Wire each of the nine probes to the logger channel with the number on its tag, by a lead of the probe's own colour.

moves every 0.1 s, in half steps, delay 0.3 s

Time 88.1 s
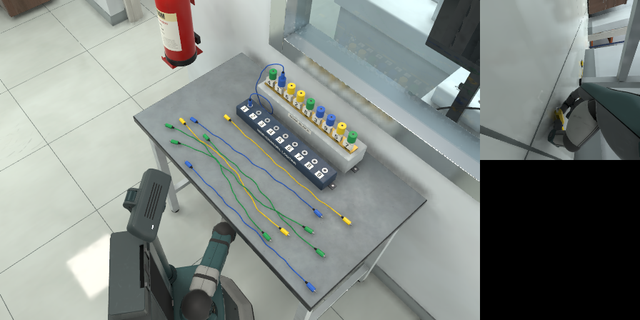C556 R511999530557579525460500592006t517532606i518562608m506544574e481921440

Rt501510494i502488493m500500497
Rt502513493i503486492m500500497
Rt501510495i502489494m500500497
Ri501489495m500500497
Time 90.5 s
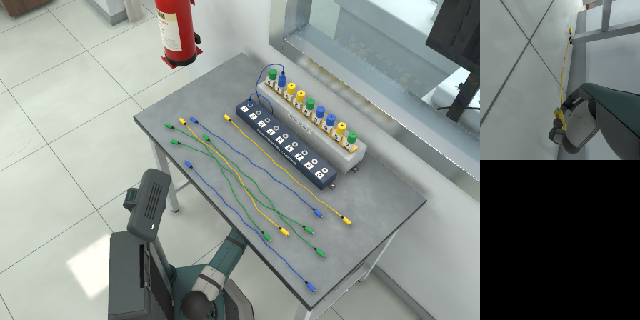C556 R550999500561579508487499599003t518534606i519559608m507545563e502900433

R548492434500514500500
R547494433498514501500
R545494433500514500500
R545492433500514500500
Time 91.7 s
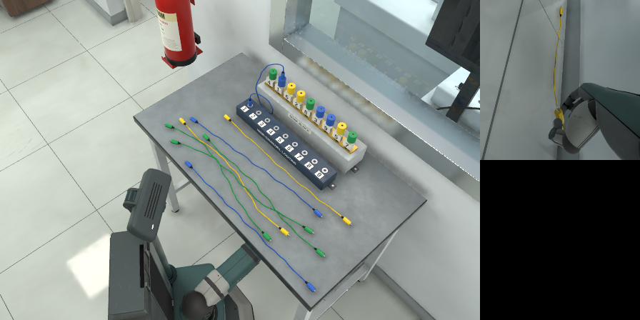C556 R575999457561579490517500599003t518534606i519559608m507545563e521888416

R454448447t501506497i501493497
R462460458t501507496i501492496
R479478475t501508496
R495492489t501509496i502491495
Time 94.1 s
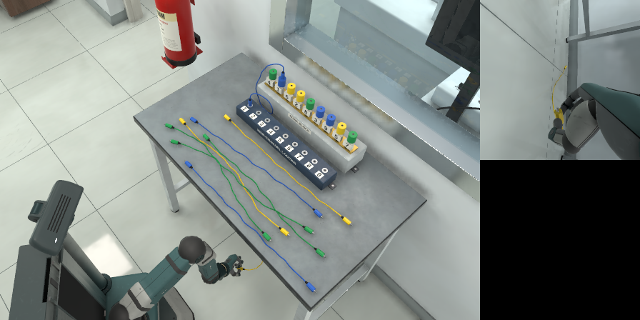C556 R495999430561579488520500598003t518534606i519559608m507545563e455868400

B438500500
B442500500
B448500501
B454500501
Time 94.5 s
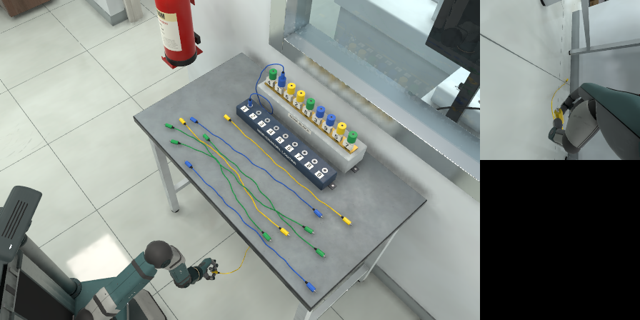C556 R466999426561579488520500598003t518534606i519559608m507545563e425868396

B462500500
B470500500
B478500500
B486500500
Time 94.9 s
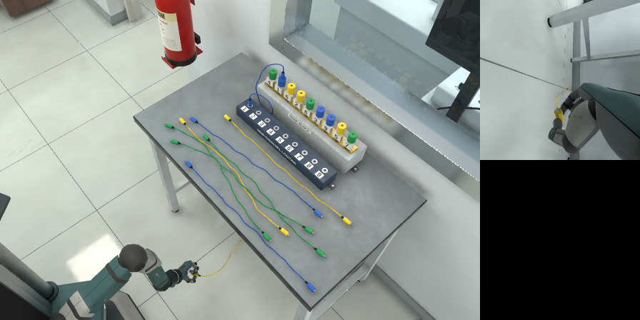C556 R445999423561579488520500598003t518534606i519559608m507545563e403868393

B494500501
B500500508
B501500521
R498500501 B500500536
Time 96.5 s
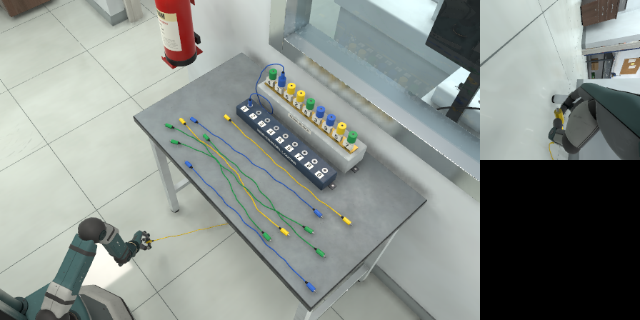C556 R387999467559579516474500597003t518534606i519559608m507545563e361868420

R502500499
hold
hold
hold
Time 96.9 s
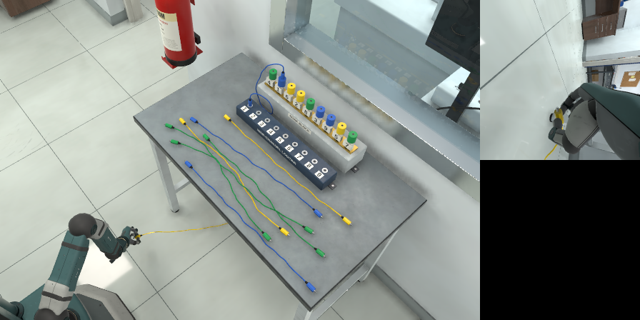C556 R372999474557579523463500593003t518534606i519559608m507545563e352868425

hold
R500498500
R500492500e500494500
R500486500e500486500
R500480500e500480500
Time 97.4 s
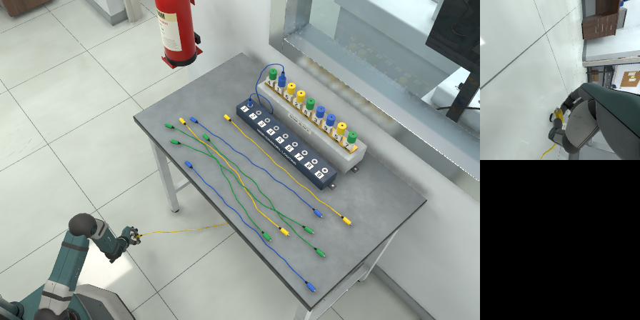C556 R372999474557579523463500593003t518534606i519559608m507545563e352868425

R500474500e500474500
R500466500e500466500
R500460500e500460500
R500456500e500456500
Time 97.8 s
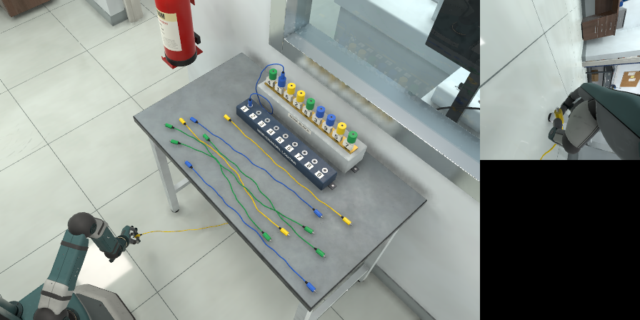C556 R372997474557579523463500593003t518534606i519559608m507545563e352865425

R500450500e499450498
R500446500e498446496
R500452500e499452498
R500456500e500456500
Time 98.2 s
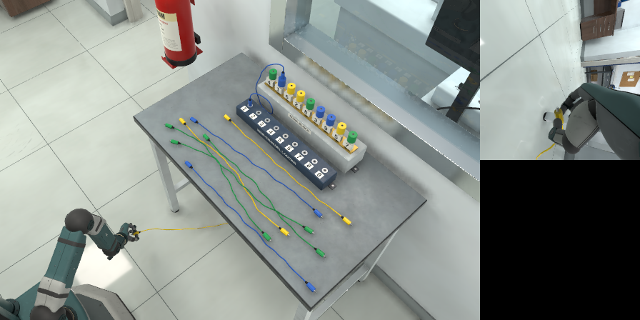C556 R372988474557579523463500593003t518534606i519559608m507545563e352857424

R500458500e500458500
R500456500e500458500
R500458500e500458500
R503456501e500456500
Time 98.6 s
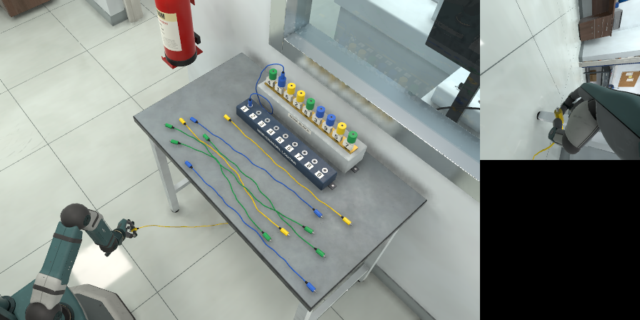C556 R372978474557579523463500593003t518534606i519559608m507545563e352847424

R502458499e500458500
R500460500e500460500
R500462500e500462500
R500460500e500460500
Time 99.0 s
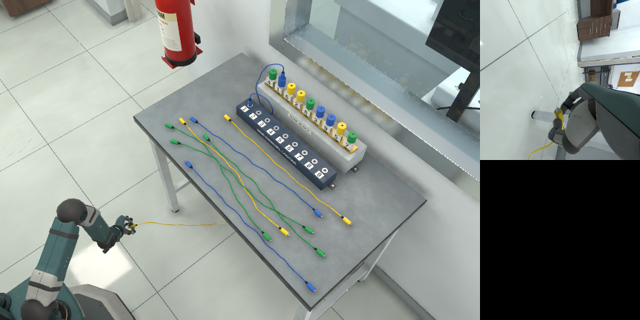C556 R372969474557579523463500593003t518534606i519559608m507545563e352838424

R500458500e500460500
R500460500e500460500
R500460500e500460500
R500460500e500460500
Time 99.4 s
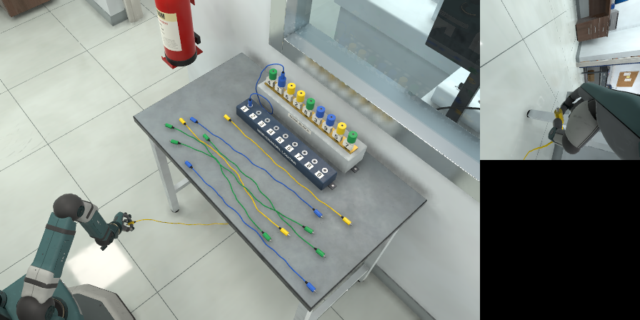C556 R372960474557579523463500593003t518534606i519559608m507545563e352829424

R500458500e500460500
R500458500e500460500
R500458500e500460500
R500460500e500460500
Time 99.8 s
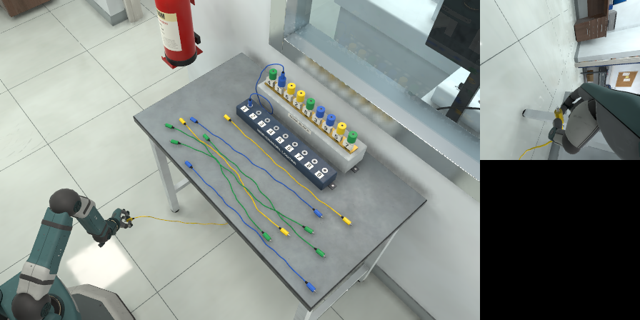C556 R372953474557579523463500593003t518534606i519559608m507545563e352821424

R500460500e500460500
R500460500e500460500
R500460500e500460500
R500460500e500460500
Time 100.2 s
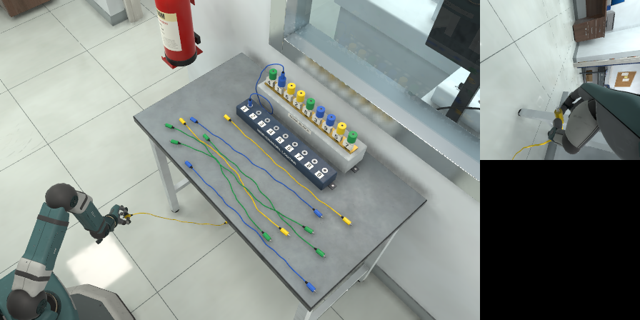C556 R372943474557579523463500593003t518534606i519559608m507545563e352812424

R500460500e500460500
R500462500e500462500
R500462500e500462500
R500462500e501462502
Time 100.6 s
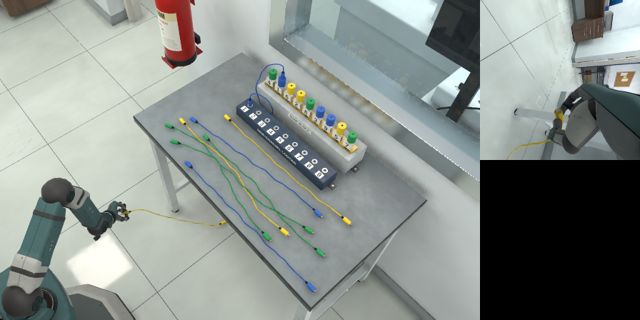C556 R372935474557579523463500593003t518534606i519559608m507545563e352804424

R500456500e500458500
R500458500e500458500
R500460500e500460500
R500462500e501462502
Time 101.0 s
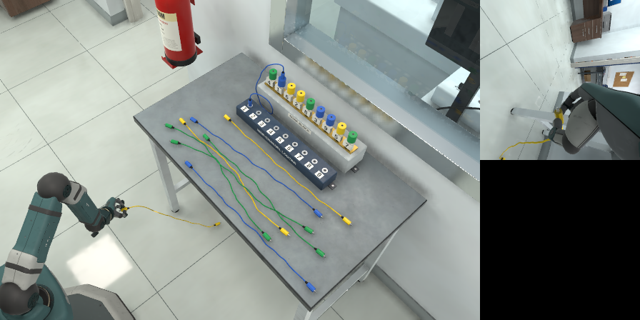C556 R372927474557579523463500593003t518534606i519559608m507545563e352796424

R502456499e502456499
R502456499e502456499
R502456499e500458500
R500458500e500458500
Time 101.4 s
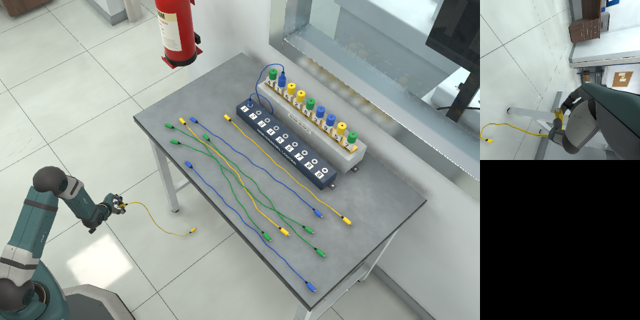C556 R372918474557579523463500593003t518534606i519559608m507545563e352787424

R500458500e500458500
R500460500t499502499e500460500
R500464500e501464502
R500470500e502470504
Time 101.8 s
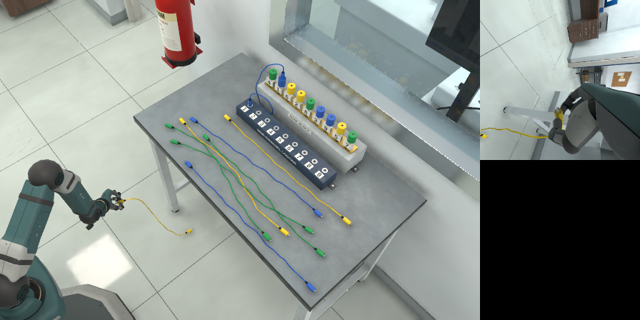C556 R372909474557579523463500593003t518534606i519559608m507545563e352778424

R500476500e502476504
R499484498e501484502
R499490498
hold
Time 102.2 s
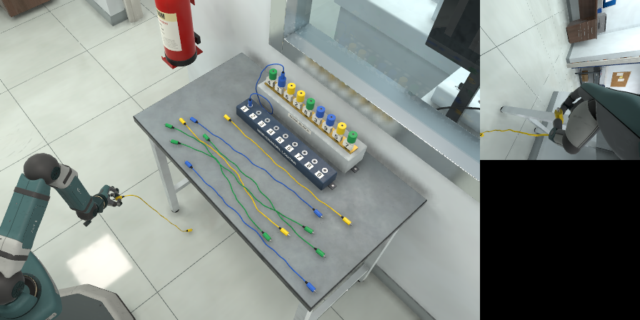C556 R372901474557579523463500593003t518534606i519559608m507545563e352770424

R500498500
hold
hold
hold
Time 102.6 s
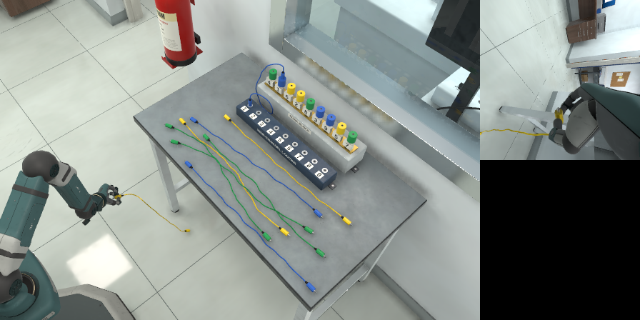C556 R372899474557579523463500593003t518534606i519559608m507545563e352768425

hold
hold
hold
hold
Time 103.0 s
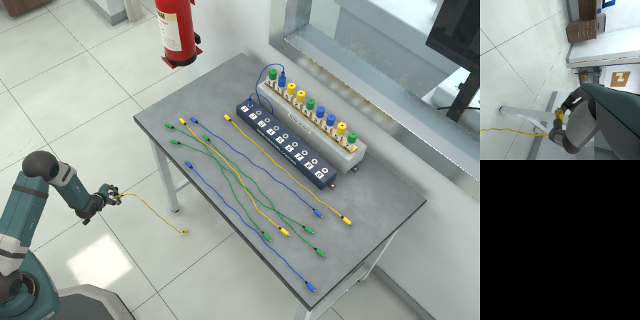C556 R372899474557579523463500593003t518534606i519559608m507545563e352768425

hold
hold
hold
hold
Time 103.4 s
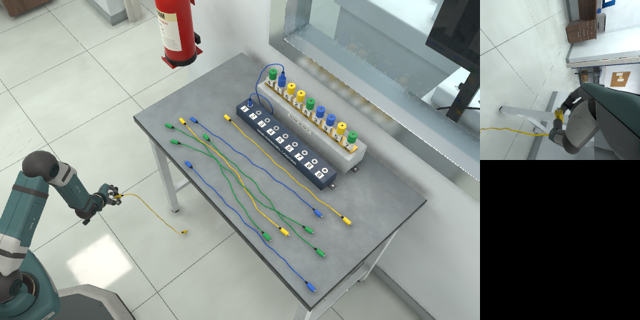C556 R372899474557579523463500593003t518534606i519559608m507545563e352768425

hold
hold
hold
hold
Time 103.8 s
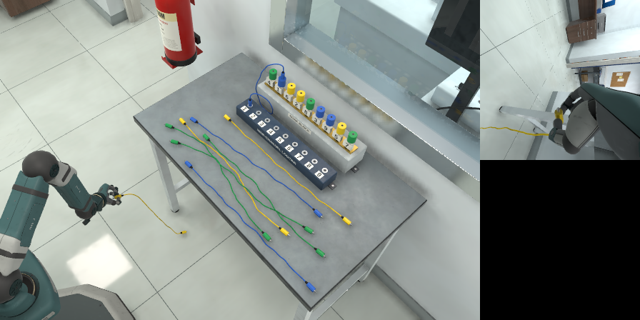C556 R372899474557579523463500593003t518534606i519559608m507545563e352768425

hold
hold
hold
hold
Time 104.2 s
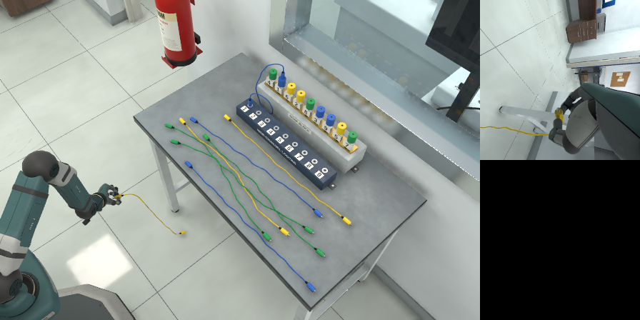C556 R372899474557579523463500593003t518534606i519559608m507545563e352768425

hold
hold
hold
hold
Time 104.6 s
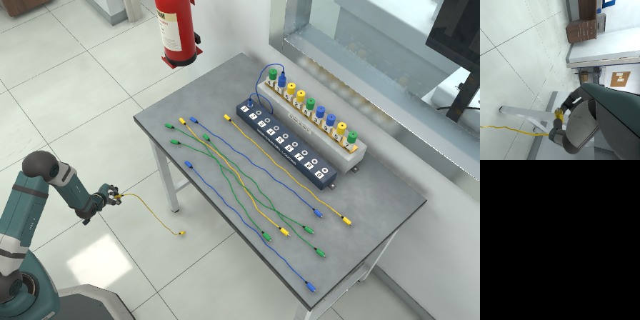C556 R372899474557579523463500593003t518534606i519559608m507545563e352768425

R500496500e501496502
R500490500e501490502
R500482500e500482500
R500474500e500474500
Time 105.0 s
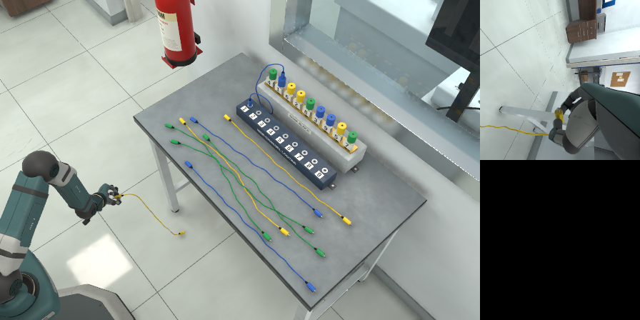C556 R372899474557579523463500593003t518534606i519559608m507545563e352768425

R500466500e500466500
R500460500e500462500
R500456500e499456498
R500448500e498450496
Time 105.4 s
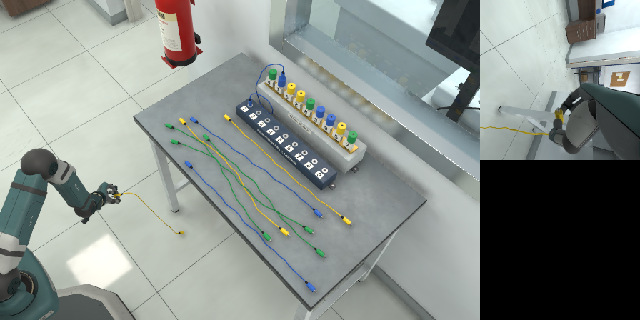C556 R372896474557579523463500593003t518534606i519559608m507545563e352764425

R500448500e498448496
R500454500e499454498
R502460499e500460500
R502460499e500460500
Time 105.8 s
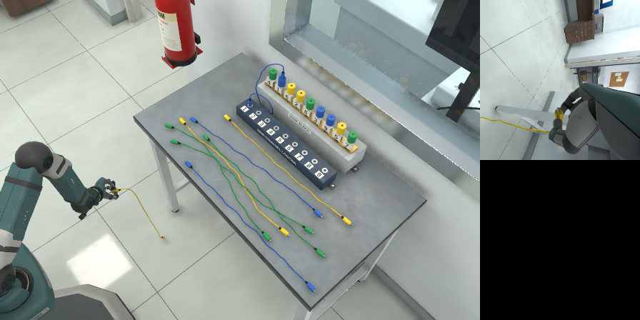C556 R372888474557579523463500593003t518534606i519559608m507545563e352755424

R502458499e502458499
R500460500e500460500
R500462500e500462500
R500462500t501503499e500462500
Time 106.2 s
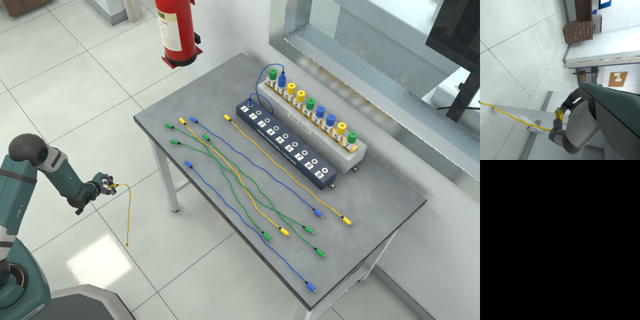C556 R372878474557579523463500593003t518534606i519559608m507545563e352746424

R502460499e500462500
R502460499e500460500
R500460500e500460500
R498460501e498460501
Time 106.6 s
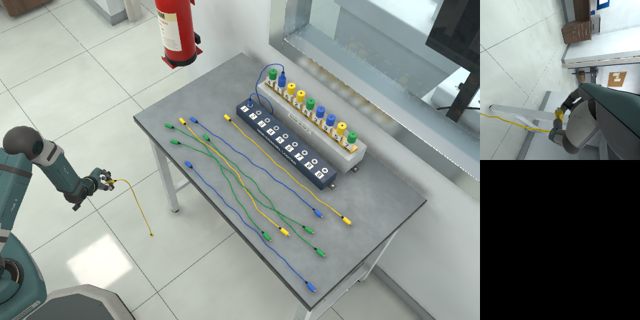C556 R372869474557579523463500593003t518534606i519559608m507545563e352738424

R498460501e500460500
R500460500e500460500
R502460499e500460500
R502460499e500460500
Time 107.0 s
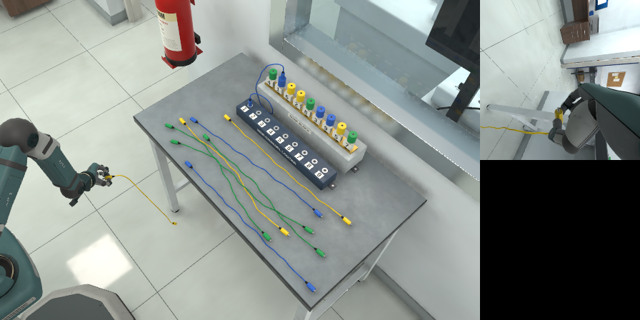C556 R372860474557579523463500593003t518533606i519558608m507545563e352729424

R500460500e500460500
R500460500e500460500
R500458500e500460500
R500460500e500460500
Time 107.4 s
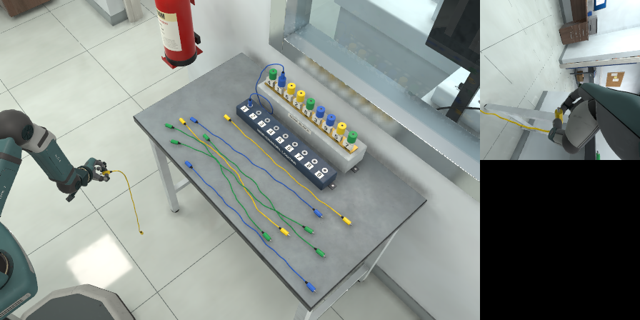C556 R372852474557579523463500593003t518533606i519558608m507545563e352721424

R502460499e500462500
R502462499e500462500
R502462499e500462500
R500464500e501464502
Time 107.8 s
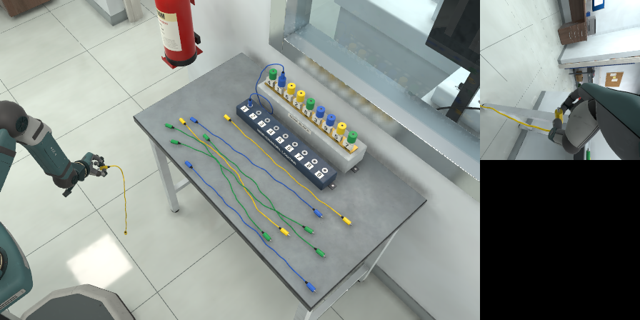C556 R372843474557579523463500593003t518533606i519558608m507545563e352712424

R500460500e501460502
R498456501e500456500
R500456500e500456500
R500454500e499454498
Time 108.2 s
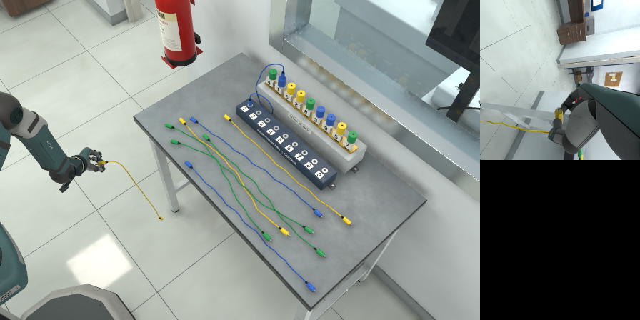C556 R372835474557579523463500593003t518533606i519558608m507545563e352704424

R500458500e500458500
R499458498e500458500
R500458500e501458502
R500458500e501458502
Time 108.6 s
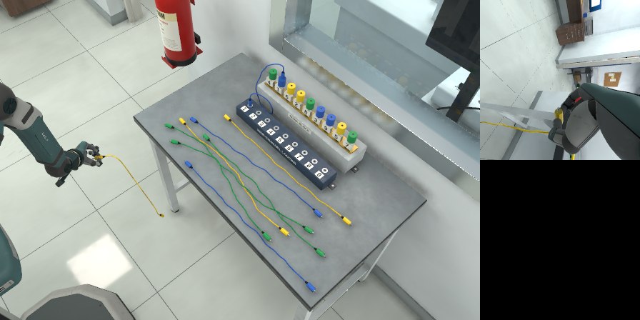C556 R372826474557579523463500593003t518533606i519558608m507545563e352695424

R500460500e501460502
R500464500e501464502
R502472499e502470504
R502480499e501478502
